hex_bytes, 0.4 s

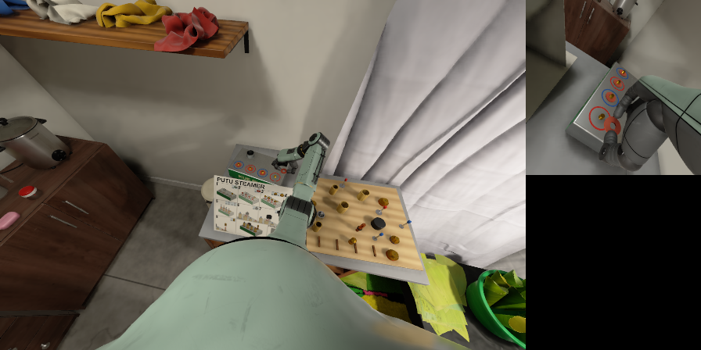R 127 752 589, 0 100 0, -93 0 36, 15, tips 23 32 129, 23 79 131, 8 54 78, -13 51 69. Base. Camera 1668, 2 80 60, 100 -2 0

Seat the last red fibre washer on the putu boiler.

85198F9A480F7F659FFFF800800800800800800800800800800800800800800800
